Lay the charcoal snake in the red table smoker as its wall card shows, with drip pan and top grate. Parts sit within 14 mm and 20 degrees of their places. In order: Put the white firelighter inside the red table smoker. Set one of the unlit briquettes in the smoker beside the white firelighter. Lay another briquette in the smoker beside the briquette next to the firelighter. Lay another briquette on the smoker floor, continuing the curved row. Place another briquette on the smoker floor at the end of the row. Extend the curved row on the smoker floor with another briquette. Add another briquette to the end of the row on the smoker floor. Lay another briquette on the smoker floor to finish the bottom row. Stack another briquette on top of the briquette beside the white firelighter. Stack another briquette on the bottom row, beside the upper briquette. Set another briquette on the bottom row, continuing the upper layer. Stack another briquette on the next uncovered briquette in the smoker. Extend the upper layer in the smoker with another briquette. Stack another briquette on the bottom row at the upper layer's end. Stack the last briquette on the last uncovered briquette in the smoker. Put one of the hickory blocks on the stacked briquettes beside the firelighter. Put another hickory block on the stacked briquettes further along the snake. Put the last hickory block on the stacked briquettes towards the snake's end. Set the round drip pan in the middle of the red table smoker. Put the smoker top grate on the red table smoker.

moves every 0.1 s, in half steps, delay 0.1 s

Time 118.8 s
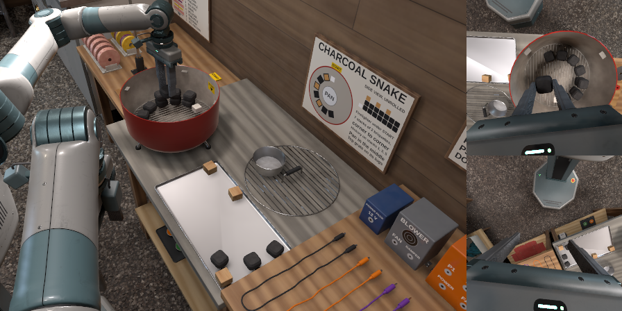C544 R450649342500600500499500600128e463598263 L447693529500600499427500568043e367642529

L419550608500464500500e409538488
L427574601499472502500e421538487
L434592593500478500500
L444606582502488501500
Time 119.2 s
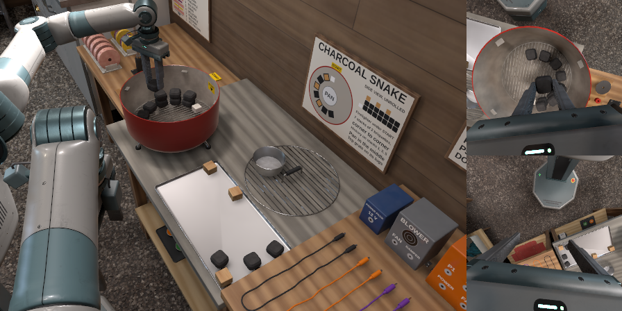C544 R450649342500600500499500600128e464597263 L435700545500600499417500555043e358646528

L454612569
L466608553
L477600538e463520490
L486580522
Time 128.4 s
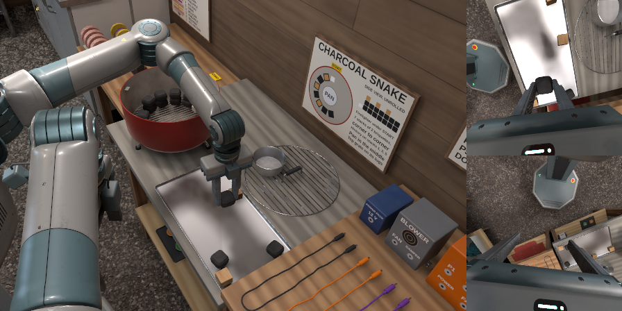C544 R449649342500600500499500600128e463597264 L499712430501600500591499541044e447629497

L421464614500516504500
L421468614501516503500
L421472614501516503500
L420472616499516502500
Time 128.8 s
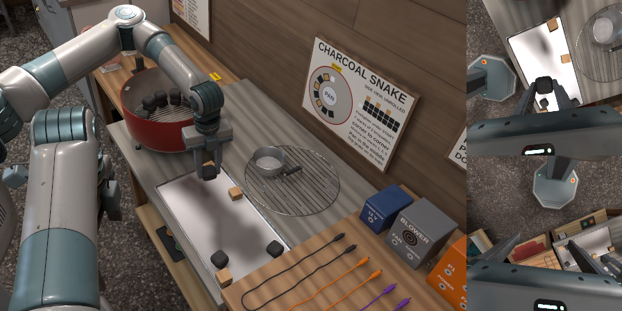C544 R450649342500600500499500600128e464597264 L487706446501600500594499534044e434628508

L418474615499516502500
L418476615501514503500
L418478615502514501500
L418480615502516501500
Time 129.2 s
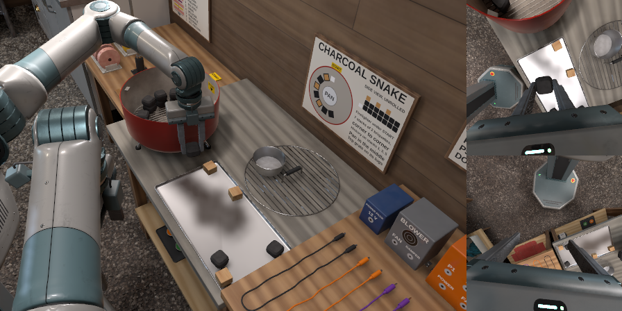C544 R450649342500600500499500600128e464597263 L472701468501600500597500524044e408631523

L419480617501516503500
L419484617501516503500
L421486618501516503500
L421490618500516500500
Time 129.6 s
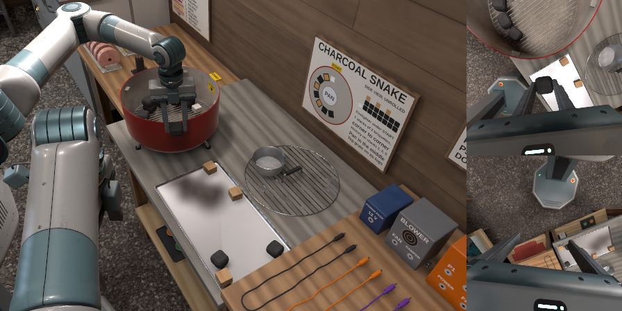C544 R450649342500600500499500600128e464597263 L459697487500600500599500515044e386636528

L421494618500516500500
L420498620500514500500e376546498
L422506621501514503500e387552494
L424512622501514503500e391552489
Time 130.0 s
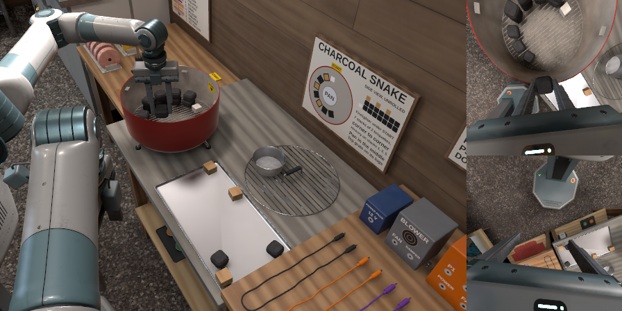C544 R450649342500600500499500600128e464597263 L445696506501600499600499506044e366643529

L426524618501516503500
L428536619502514501500
L432550614502512501500
L435564611502508501500e418534479
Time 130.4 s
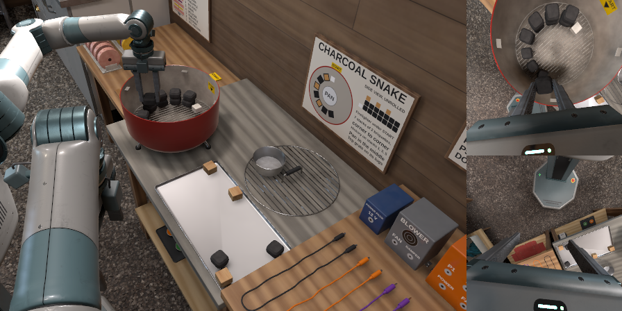C544 R450649342500600500499500600128e464597263 L434699523500600499600500499044e355648528

L443580599e428532479
L453596586e435528480
L464602565e446520483
L478600545e456518485
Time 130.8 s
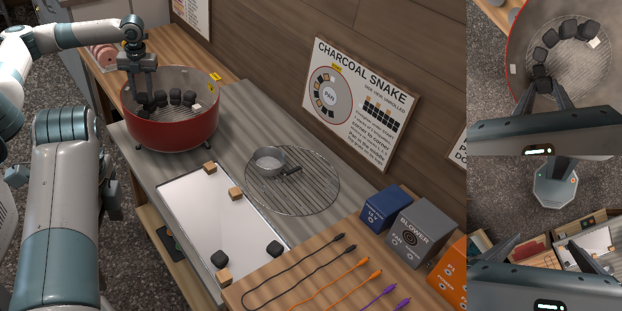C544 R450649342500600500499500600128e464598263 L424714540500600499600500496044e344653525

L488586527e466518487
L496570514
L501548507
L503530503
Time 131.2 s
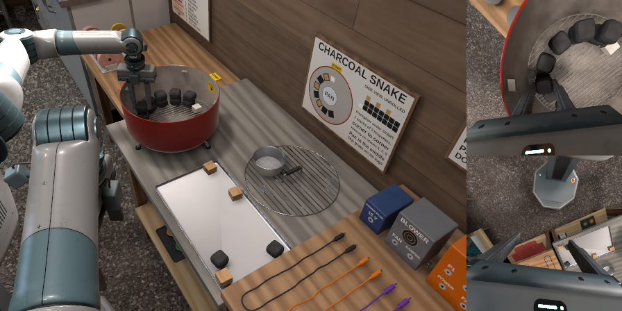C544 R450649342500600500499500600128e464597263 L422726543500600500600500496044e343654524

L503514503
hold
hold
L502506501498500499511
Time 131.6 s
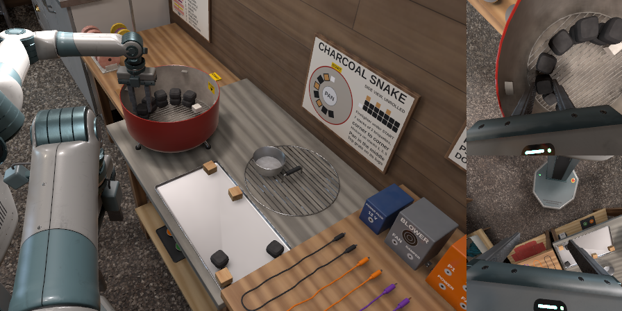C544 R450649342500600500499500600128e464597263 L422727544500600500600500496044e343654524

hold
hold
hold
L503502503
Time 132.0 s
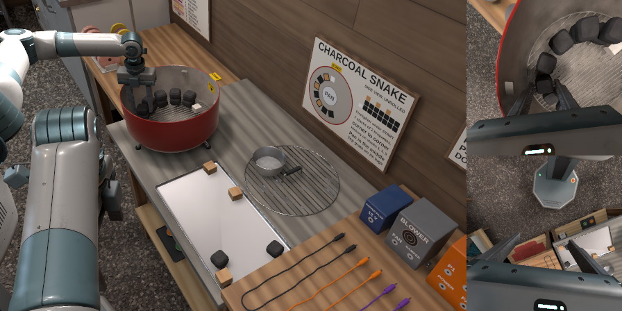C544 R450649342500600500499500600128e464597263 L422727543500600500600500496055e343654524

L504484502
L508462497
L515430485e486498496
L526408470e494494499
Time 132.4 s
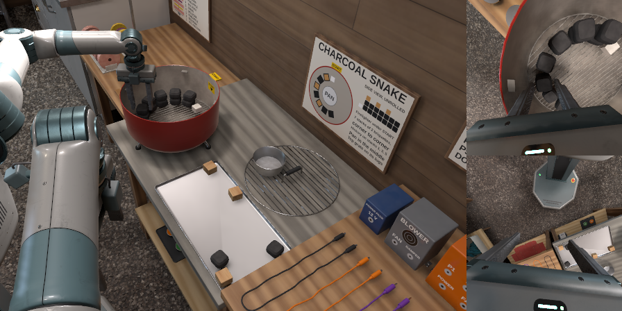C544 R450649342500600500499500600128e464597263 L422723543500600500600500496055e343654524

L541402446e509492504
L555410426501498503500e525488509
L567426407499494502500e543484512
L574442397499490502500e555482514
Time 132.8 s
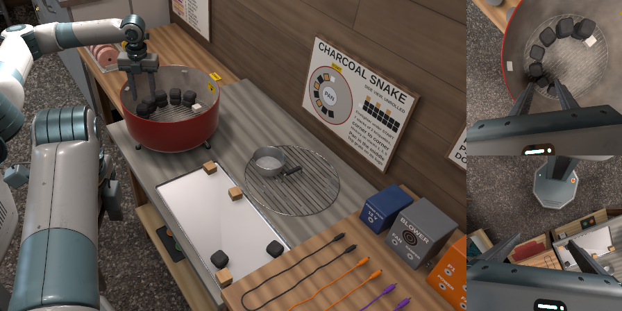C544 R450649342500600500499500600128e464598263 L429707534501600501600499497055e347652526

L577462390497486501500
L579474386497482501500
L581486383497480501500
L581494381497478501503
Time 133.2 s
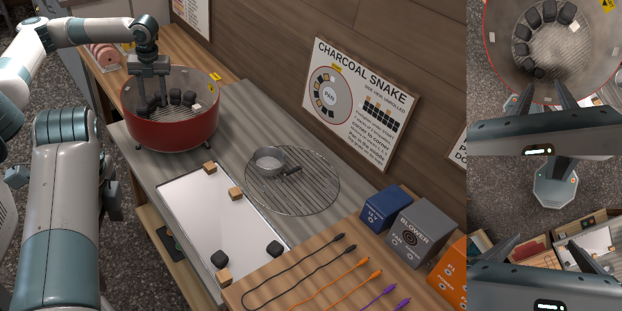C544 R450649342500600500499500600128e464597263 L443699513500600501600500507055e363645529

L582502379498478499500
L582508379498478499500
L580514378498480499500
L578518379498480499500
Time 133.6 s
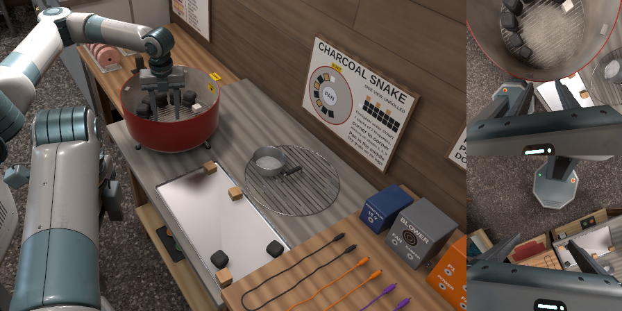C544 R450649342500600500499500600128e464597263 L456700493500600501598500519058e381638529

L574524378498478499500
L572532377498478499500e624460472
L570538378498478499500
L567542379498478499500
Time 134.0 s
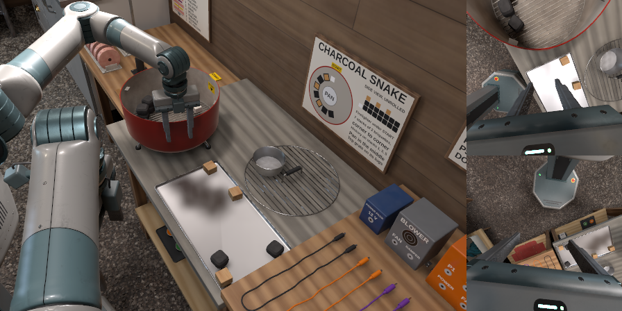C544 R450649342500600500499500600128e464597263 L468704472500600501595500531058e403632525

L564550380498478499500
L561556378498478499500
L560562380498480499500e629492432
L557566381498480499500e625496426
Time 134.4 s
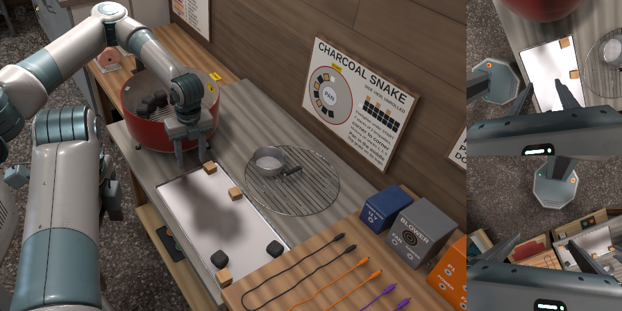C544 R450649342500600500499500600128e464597263 L477712452499600501590500543058e424630515

L554570384498480499500e622504418
L549574384498478499500e614514415
L548578386498478499500e607522412
L547580385498478499500e603528406
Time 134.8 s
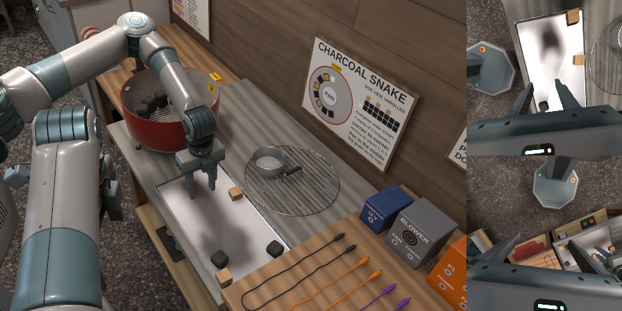C544 R450649342500600500500500600128e464597263 L486723432499600501584500554058e444633502

Re487496475 L548580386498480499500e597534399
L547578385499480497500e593536395
Re487502475 L545578389499482497500e584542391
L543576394499486497500e573544395
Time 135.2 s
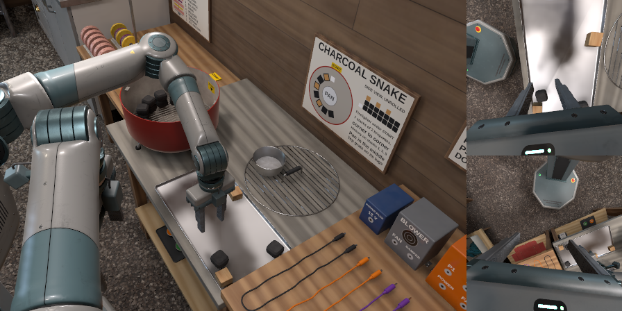C544 R450649342500600500500500600128e464597264 L492734415499600500578500562058e456638490

L536562413498490499500e559532406
L527550435498494499500e541526426
L519532462e525514454
Le513506475
